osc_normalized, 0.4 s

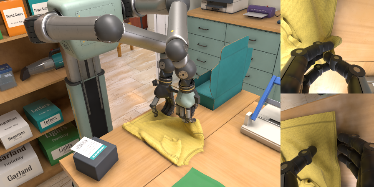R 454 80 25, 1 -21 -98, 16 97 -21, 39, tips 0 -29 145, 23 28 146, 0 27 147, -23 27 147. L 619 80 84, 0 14 -99, -6 99 14, 0, tips 0 2 143, 23 2 143, 0 -13 148, -23 3 143. Base. Camera 1128 -559 706, -67 52 -52, 65 76 -7

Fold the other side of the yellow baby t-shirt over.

[-0.008, -0.045, -0.004, 0.000, 0.000, 0.000, 0.41, 0.000, 0.007, 0.000, 0.000, -0.006, 0.000, 0.000, -0.007, 0.000, 0.000, 0.000, 0.000, 0.000, 0.000, 0.000, 0.000, 0.000, 0.000, 0.99, 0.000, 0.000, 0.000, 0.000, 0.000, 0.000, 0.000, 0.000, 0.000, 0.000, 0.000, 0.000, 0.000, 0.000, 0.000]
